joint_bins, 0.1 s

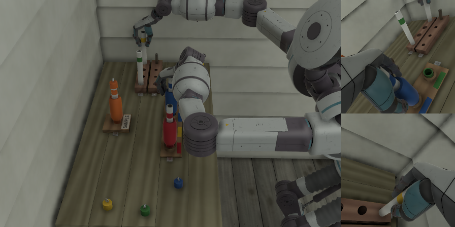R joints -42 112 74 62 86 -52 17, 856 -741 162, 1 0 -100, 94 -33 0, 18, tips 21 36 154, 34 74 155, 9 76 155. L joints 122 6 -86 97 56 -76 64, 691 -294 146, -1 -1 -100, -87 49 0, 61, tips 21 -15 153, 34 -97 155, 9 -97 154. Torso joints 308. Base. Camera 626 1314 1240, 3 -80 -60, -100 -4 0

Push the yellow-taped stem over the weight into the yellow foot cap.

129 128 128 127 129 128 127 4 129 135 126 127 125 127 128 125 127 129 128 129 128 129 127 128 151 128 128 128 128 128 128 128 128 128 125 128 128 128
